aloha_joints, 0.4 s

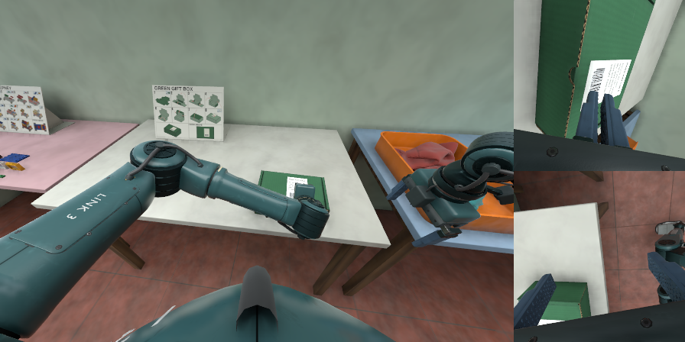R joints 86 88 -85 128 -95 85 -50, 353 -363 181, 14 0 -99, -99 1 -14, 110. L joints 83 -6 -109 95 -151 82 16, 469 -133 117, 77 -14 -62, 61 -10 79, 6. Torso joints 387. Base. Head 0 41. Camera 113 0 543, 75 0 -66, 0 -100 0
[1.449, -0.105, -1.903, 1.651, -2.639, 1.424, 0.280, 0.05, 1.500, 1.541, -1.480, 2.230, -1.650, 1.476, -0.873, 1.00, 0.387, 0.000, 0.000, 0.000, 0.001, 0.720]

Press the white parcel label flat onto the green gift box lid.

[1.442, -0.112, -1.847, 1.474, -2.481, 1.291, 0.109, 0.00, 1.501, 1.542, -1.479, 2.232, -1.650, 1.477, -0.872, 1.00, 0.387, 0.000, 0.000, 0.000, 0.000, 0.720]
